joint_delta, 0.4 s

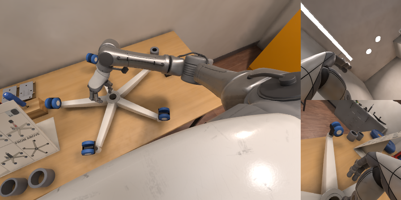R joints 43 25 -51 98 76 -76 -47, 529 18 111, 0 0 -100, -34 94 0, 46, tips 14 20 134, 26 82 135, 7 81 135, -11 44 72. L joints 31 69 -39 99 25 73 63, 536 271 545, 0 -100 0, 8 0 -100, 104, tips 9 10 133, 26 -113 135, 7 -112 135, -11 -43 71. Torso joints 774. Base. Camera 114 -26 733, 42 -21 -88, -44 -90 0

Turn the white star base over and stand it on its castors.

R489491487476485517479501t500501500i500500500m500500500r500500500 Lt500500500i500500500m500500500r500500500
